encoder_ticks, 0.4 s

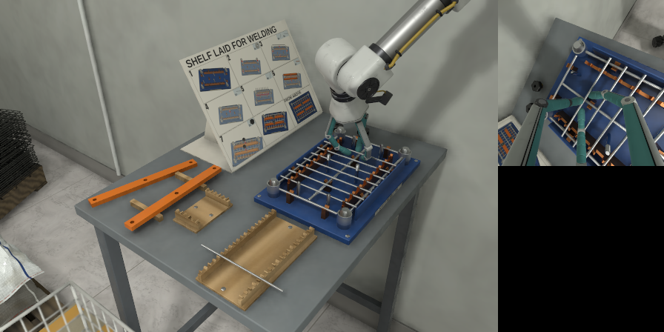R joints 41 108 -83 115 69 -68 -29, 167 -718 50, -30 -30 -91, 61 67 -42, 19, tips 0 -2 197, 20 12 200, -19 12 200. Torso joints 433. Base. Camera 468 233 640, -3 -84 -55, -100 5 -3
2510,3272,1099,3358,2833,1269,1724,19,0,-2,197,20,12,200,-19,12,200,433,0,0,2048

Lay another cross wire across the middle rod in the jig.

2510,3272,1099,3358,2834,1269,1723,25,0,-8,199,22,13,200,-21,13,200,433,0,0,2048
